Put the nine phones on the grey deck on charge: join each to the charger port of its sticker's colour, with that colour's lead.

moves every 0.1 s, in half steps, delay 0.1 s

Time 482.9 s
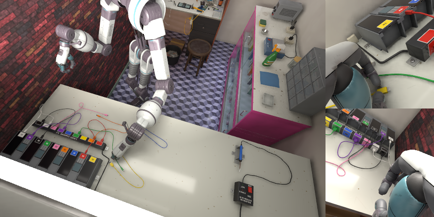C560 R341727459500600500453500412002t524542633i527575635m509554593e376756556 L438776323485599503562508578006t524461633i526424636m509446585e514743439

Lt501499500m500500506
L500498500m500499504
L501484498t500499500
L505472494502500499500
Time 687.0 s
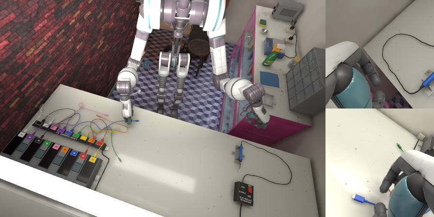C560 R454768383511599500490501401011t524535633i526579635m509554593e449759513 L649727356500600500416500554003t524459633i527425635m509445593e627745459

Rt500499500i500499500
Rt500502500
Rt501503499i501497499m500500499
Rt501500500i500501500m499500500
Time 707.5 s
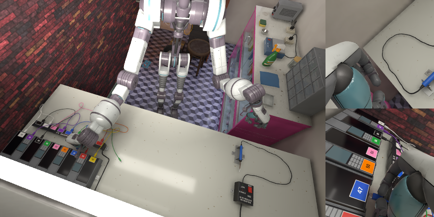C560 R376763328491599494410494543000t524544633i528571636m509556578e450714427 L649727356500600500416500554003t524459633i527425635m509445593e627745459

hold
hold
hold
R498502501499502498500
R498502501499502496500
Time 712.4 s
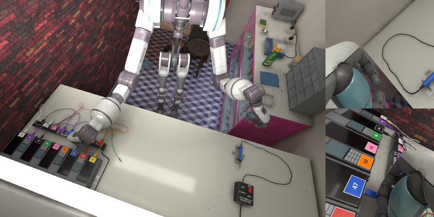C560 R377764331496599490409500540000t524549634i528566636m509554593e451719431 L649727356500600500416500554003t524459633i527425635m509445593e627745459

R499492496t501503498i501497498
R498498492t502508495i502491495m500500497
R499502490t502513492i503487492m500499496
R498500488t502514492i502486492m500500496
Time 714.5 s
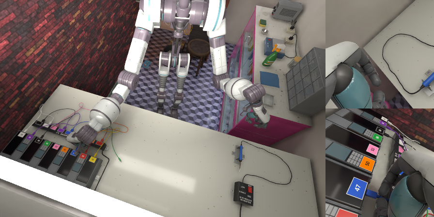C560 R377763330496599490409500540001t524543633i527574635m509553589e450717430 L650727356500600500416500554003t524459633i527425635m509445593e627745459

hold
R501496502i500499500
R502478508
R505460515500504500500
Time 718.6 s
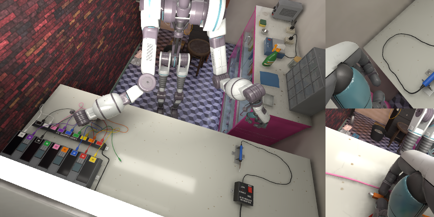C560 R394778390491599505551500586000t524544633i527571635m509554592e482708417 L650728356500600500416500554003t524459633i527425635m509445593e627745459

Rt501505497i501494497m500500498
Rt502510495i502490495m500499496
Rt502511495i502489495
Rt501510496m500500496
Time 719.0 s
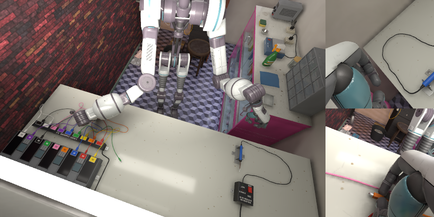C560 R394778390491599505551500586000t524546632i527570634m509554590e482708417 L650727356500600500416500554003t524459633i527425635m509445593e627745459

R498504499m500500496
R498502499m500500496
R499496498m500500496
R499488498
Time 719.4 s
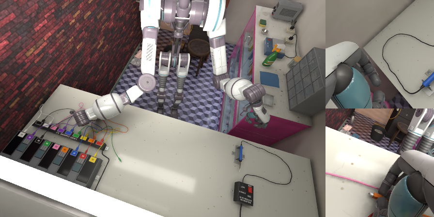C560 R394778390491599505551500586000t524546632i527570635m509554585e481708417 L650727356500600500416500554003t524459633i527425635m509445593e627745459

R499470498i502489495m500500496
R500456500
R502468499
R501490502t502511495m500501498
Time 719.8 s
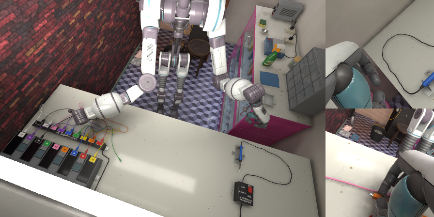C560 R394772389491599505551501586000t524545633i527570635m509554581e483706416 L649727356500600500416500554003t524459633i527425635m509445593e627745459

hold
hold
hold
hold
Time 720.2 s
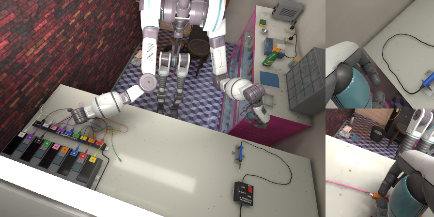C560 R394771390491599505551500586000t524546633i527570635m509555579e483706416 L649727356500600500416500554003t524459633i527425635m509445593e627745459

R484484496
R464464492
R441442487e450454480
R430436482500498500500e440424468
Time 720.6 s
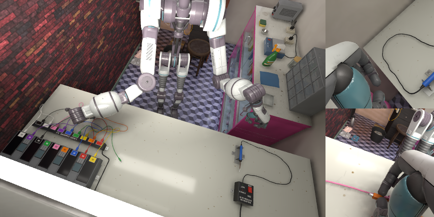C560 R391767389491599505550500586000t524546633i527570635m509555579e480704415 L650727356500600500416500554003t524459633i527425635m509445593e627745459

R430436471500494500500e439404464
R440442462500486500500e444418473
R450454453500466500500e465454488
R456464444499444502500e488484495
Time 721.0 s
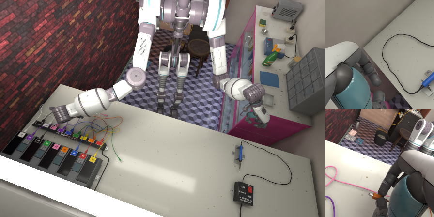C560 R376753383491599505546500589000t524546633i527570635m509555579e466686408 L649727356500600500416500554003t524459633i527425635m509445593e627745459

R463474434499426502500e512504498
R467482426499414502500e529514499
R475500426499406502500e544526501
R482510426499406502500e556538506
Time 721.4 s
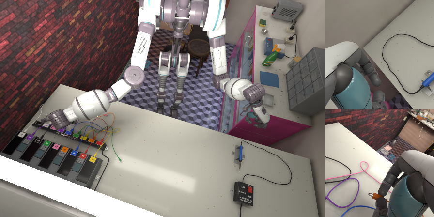C560 R367747369490600499497500600000t524546633i527570635m509555579e466685408 L649727356500600500416500554003t524459633i527425635m509445593e627745459

R491526430497406505500e555570523
R497544434497408505500e543604543
R498550434497414503500e522606552
R499550435497426503500e506574540
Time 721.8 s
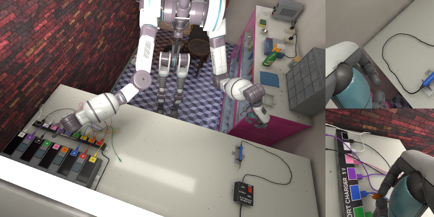C560 R365752354493599493434500575000t524546633i527570635m509555579e474698412 L650728356500600500416500554003t524459633i527425635m509445593e627745459

R494544439496448501500e492532521
R489528443496470501500e476502505
R488522454496486501500
R493516464
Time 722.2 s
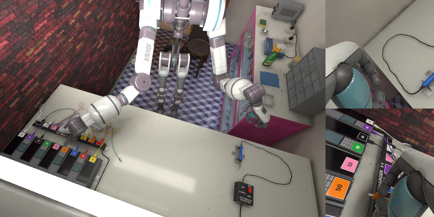C560 R363761341496599490410500544000t524546633i527570635m509555579e471706417 L649727356500600500416500554003t524459633i527425635m509445593e627745459

R496504480
R500502494
hold
hold
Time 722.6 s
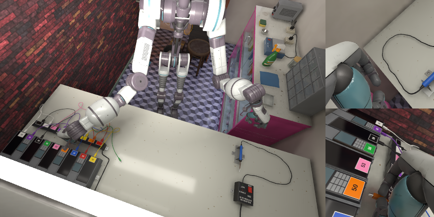C560 R362763336496599489409501542000t524546633i527570635m509555579e467704416 L649727356500600500416500554003t524459633i527425635m509445593e627745459

R498500492504500499500
R496502489508502498500
R495500489
R498502492
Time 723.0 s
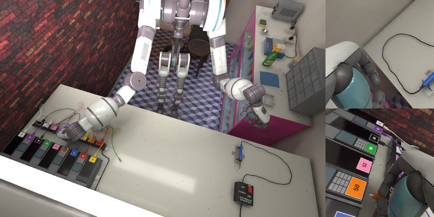C560 R362763334496600492410500543000t524546633i527570635m509555579e463702416 L650727356500600500416500554003t524459633i527425635m509445593e627745459

hold
hold
hold
hold
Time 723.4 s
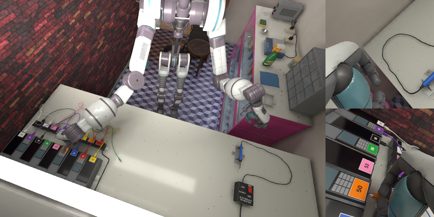C560 R362763334496600492410500543000t524546633i527570635m509555579e462701415 L649727356500600500416500554003t524459633i527425635m509445593e627745459

R500500500
hold
R499500498498498501500
R499500496492494502500
R499500496490494503500
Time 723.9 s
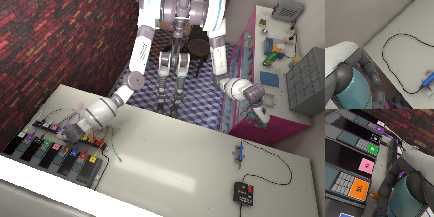C560 R361763333496600491409500542000t524546633i527570635m509555579e463702416 L649727356500600500416500554003t524459633i527425635m509445593e627745459

R499500496
R499498496
R499500496
hold
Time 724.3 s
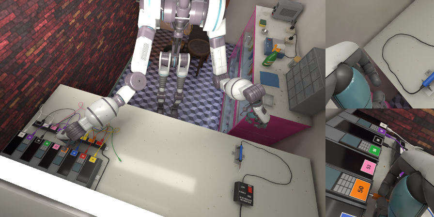C560 R361763333495599487408501540000t524546633i527570635m509555579e464703416 L649727356500600500416500554003t524459633i527425635m509445593e627745459

hold
hold
hold
hold
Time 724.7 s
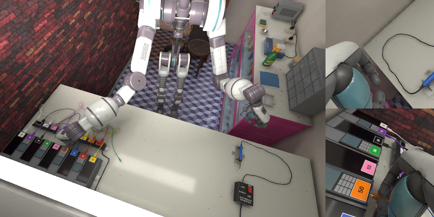C560 R361763332495599487408501540000t524546633i527570635m509555579e464703416 L649727356500600500416500554003t524459633i527425635m509445593e627745459

hold
R501502496500502500500
R500502492t503516492i504484490
R498500488t504520488i505479486m500501500
R498500486t504521488
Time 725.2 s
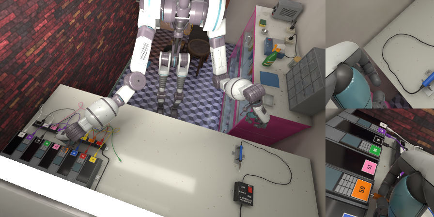C560 R361763332495599487409501541000t523546632i527570636m509555579e463702416 L649727356500600500416500554003t524459633i527425635m509445593e627745459

R498500486t505522488i505478486
R496500487
hold
hold
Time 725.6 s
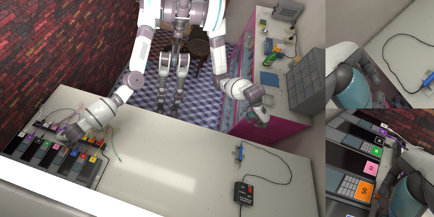C560 R361763331495599487409501541000t521547632i527569635m509556579e461701416 L649727356500600500416500554003t524459633i527425635m509445593e627745459

R501502489500500500500
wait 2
R498500488
R498500486
R497500484
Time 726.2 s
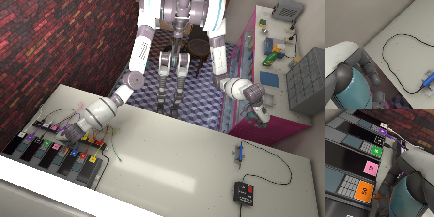C560 R361763331495599487409501542000t521548632i527569635m509556579e461701416 L649727356500600500416500554003t524459633i527425635m509445593e627745459

R499502484
R499502484
hold
hold
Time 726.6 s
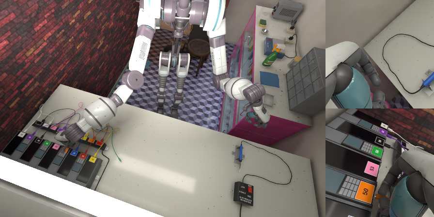C560 R360763330495599487409501542000t519548632i527569635m509556579e460700416 L649727357500600500416500554003t524459633i527425635m509445593e627745459

hold
R500502494t508517491i504481489
R501500502500500500500t506512494i503486493
Rt502504498i501495498
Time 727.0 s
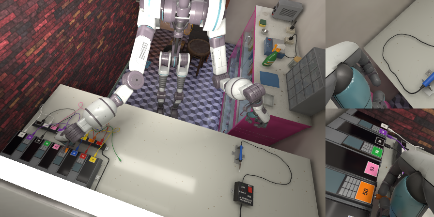C560 R360763330495599486409501542000t519548632i528569635m509556579e461700416 L650727356500600500416500554003t524459633i527425635m509445593e627745459

Rt499500500i499500500
hold
Rt500500499i499500499
Rt500499499i499500499
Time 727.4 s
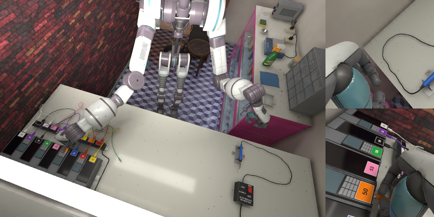C560 R361763330495599486409501542000t518546632i527571636m509556579e462701416 L650727356500600500416500554003t524459633i527425635m509445593e627745459

Rt500497499i499503499
R500500500t500496499i499504499
Rt500497500
Rt502499501i500502500m500499505
R501498502t504499502m500498509
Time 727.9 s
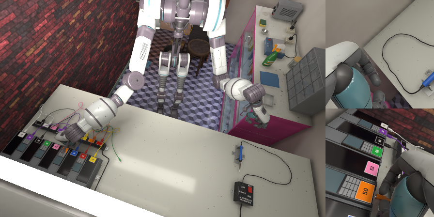C560 R361763330495599487409501542002t518543631i527575635m509556579e462701416 L649728356500600500416500554003t524459633i527425635m509445593e627745459

R503498510504498499500m500498509
R505498517508496498500t503499501m500500507
R507500523t502500500m500501505
R507504523
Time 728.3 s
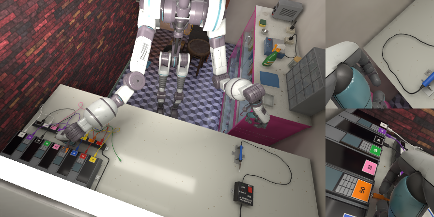C560 R361763332496599489409501541003t522541633i527575635m509554589e463702416 L649727356500600500416500554003t524459633i527425635m509445593e627745459

R507504515t501500500m500500502
hold
hold
R498500501t501502500i500499501
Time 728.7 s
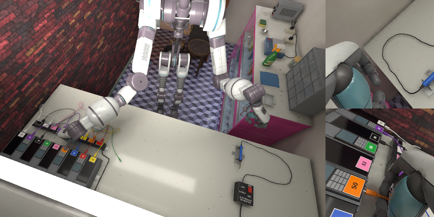C560 R362763336496599490408501540003t524541633i527575635m509554592e467705417 L649727356500600500416500554003t524459633i527425635m509445593e627745459

Rt500505500i500496501
hold
Rt500504500i501495500
Rt500503500i501495500
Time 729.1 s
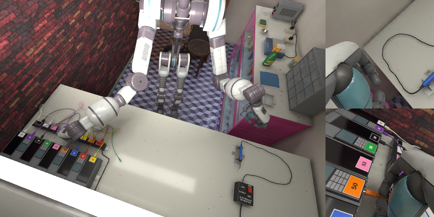C560 R362763336496599490408501540000t524545633i527572636m509554592e466705417 L649727356500600500416500554003t524459633i527425635m509445593e627745459

Rt500503500i501495500
Rt500503500i500495499
R500496500t500504500i500494499
R499494498t500504500
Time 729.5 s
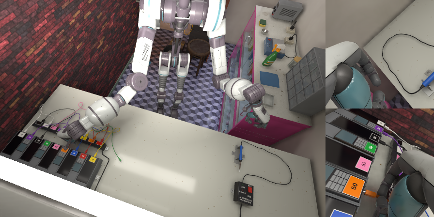C560 R362763336496599490408501540000t524548634i528567636m509554592e466705417 L649727356500600500416500554003t524459633i527425635m509445593e627745459

R500496494t500502499i500499499
R500502492t501506497i501494496m500500499
R499504490t502511494i503488493m500500496
R498502488t503514492i503485491
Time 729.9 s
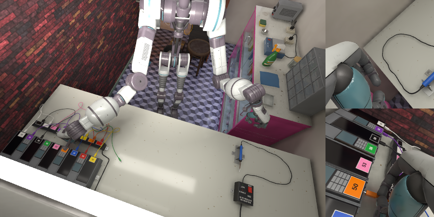C560 R362763335496599490409501541000t524550634i528566636m509554592e465704417 L649727356500600500416500554003t524459633i527425635m509445593e627745459

R498500486m500500496
R500502481t503513492m500500496
R500504481t504513493m500500496
R500504479m500500496
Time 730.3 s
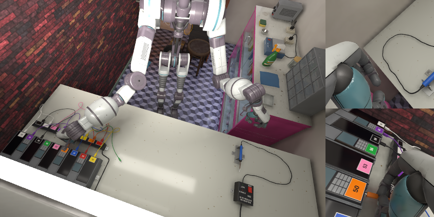C560 R361763335496599490409501541000t522551633i529565636m509554586e464703416 L649727357500600500416500554003t524459633i527425635m509445593e627745459

Ri502486491m500500496
Rm500500496
Rm500500497
Rm500501497
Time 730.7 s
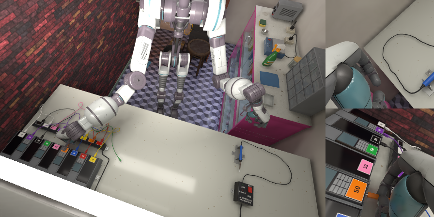C560 R361762334496599489409501541000t522551633i529565636m509555581e463703416 L649727357500600500416500554003t524459633i527425635m509445593e627745459

hold
R502506480
R504506480
R504506480
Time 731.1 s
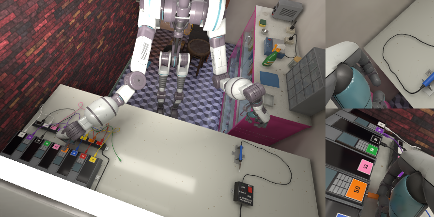C560 R361762334496599489409501541000t522551633i529565636m509555579e463703416 L650727357500600500416500554003t524459633i527425635m509445593e627745459

hold
hold
hold
R502502493
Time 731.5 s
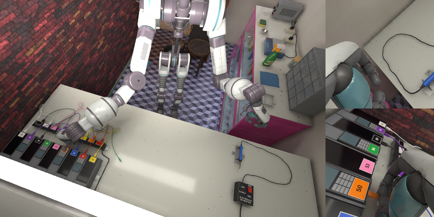C560 R362763333496599489409501541000t522551633i529566636m509555579e463703416 L650727357500600500416500554003t524459633i527425635m509445593e627745459

R501502502
Rt504507495i501491494m500500503
R501502498t503496499i499502498m500500507
Rt502489500i498510499m499499513
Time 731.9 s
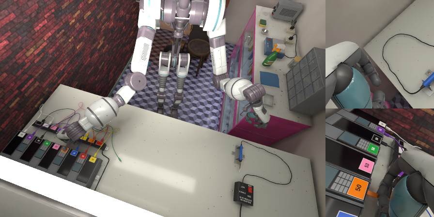C560 R362763334496599489409501541000t522551633i529565636m509555579e464703416 L650727356500600500416500554003t524459633i527425635m509445593e627745459

Rt503489501i498512500m500498510
Rt501491502i498510501m500500507
Rt500497501i499503501
hold
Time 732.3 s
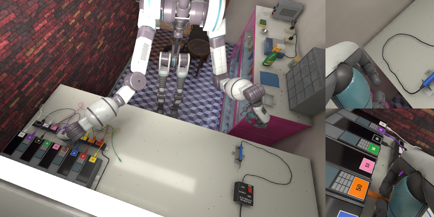C560 R362763334496599490408501540005t524540633i526577635m509554592e464703416 L649727356500600500416500554003t524459633i527425635m509445593e627745459

R501494502i500499500
R502476508e517494493
R504458520500498500500
R509454543500484500500
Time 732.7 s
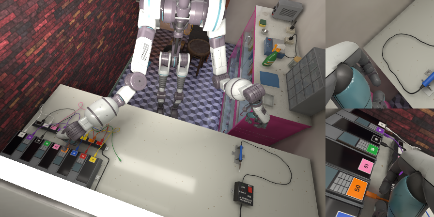C560 R362761334497599490408501540006t524539634i526577636m509555593e466703416 L649727356500600500416500554003t524459633i527425635m509445593e627745459

R513466569502472499500e570562529
R516476587502458499500t500499500i500501500e557596558
R515480598500442500500e533618586
R515486602500432500500e502626610
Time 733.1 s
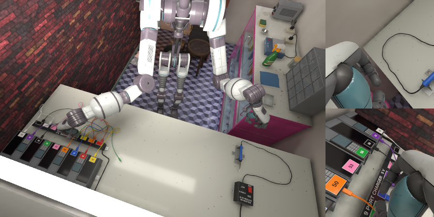C560 R364753347499599490402501522006t524539634i526577636m509555593e478715422 L650728356500600500416500554003t524459633i527425635m509445593e627745459

R515502596500430500500e483616614
R516518585500430500500e481590602
R515528583501430498500e480570592
R517532591499428498500e473564596
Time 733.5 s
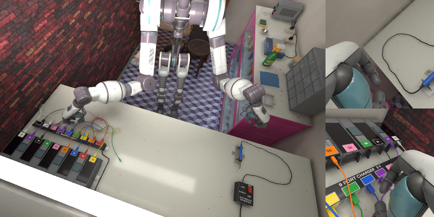C560 R368754368503600491404500472007t524538634i526578636m509555593e478739445 L649727356500600500416500554003t524459633i527425635m509445593e627745459

R516542602499426498500e462564610
R512546595499438498500e448562623
R508540575499456496500e436550626
R508538554501472496500e444536611
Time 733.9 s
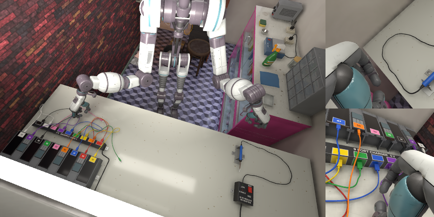C560 R371761388506600493429499429007t524538634i526578636m509555593e471752468 L650727356500600500416500554003t524459633i527425635m509445593e627745459

R507532536501484496500e459522586
R503520518e475510549
hold
hold
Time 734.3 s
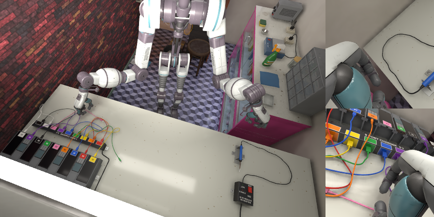C560 R373768397508600495440501420007t524538634i526578636m509555593e462758487 L649727356500600500416500554003t524459633i527425635m509445593e627745459

R500502500
hold
hold
Rt503502500i499503502
Rt528515502i499519510m499502517
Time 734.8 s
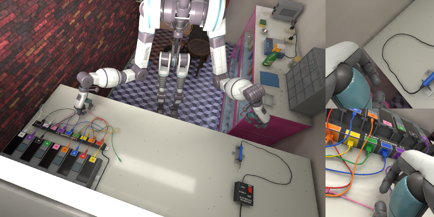C560 R373768397509599494440501420007t524538634i526578636m509555593e462758487 L649727356500600500416500554003t524459633i527425635m509445593e627745459

Rt551535494i500558508m497531553
Rt554554479i507579493m497594555
Rt530564463i509567480m499628511
Rt499557462i510535481m501599477
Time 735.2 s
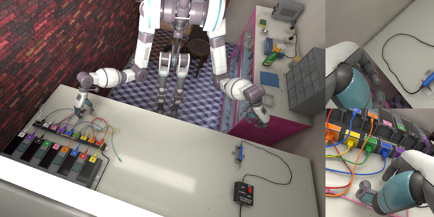C560 R373768397509599495440501420022t575570630i526636645m506589650e462758487 L649727356500600500416500554003t524459633i527425635m509445593e627745459

Rt488535474i506513490
Rt490514490i503505496m500505496
Rt496495504i494480516m499475518
Rt494476515i489439532m499418525
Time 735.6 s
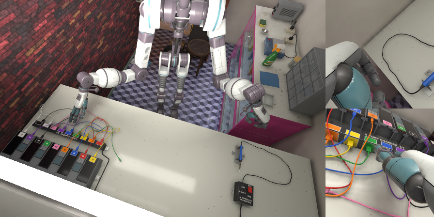C560 R373768397509599494440501420032t577626592i536672626m506684631e462758487 L649727356500600500416500554003t524459633i527425635m509445593e627745459

Rt482459516i491405527m501382485
Rt467448506i496415510m503403450
Rt465454494i500452498m501454448
Rt475471493m500490475
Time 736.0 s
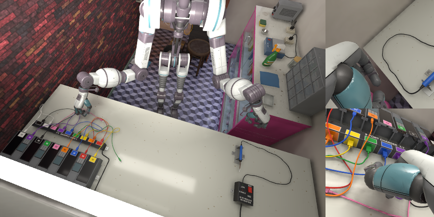C560 R373768397509599495440501420000t557587608i525581658m507565624e462758487 L649727356500600500416500554003t524459633i527425635m509445593e627745459

Rt487489494i500497499m501497491
Rt495497496m501499493
R507500496t498498499i500498499m501500494e499502509
R520500490t497497498i501494499e493506525
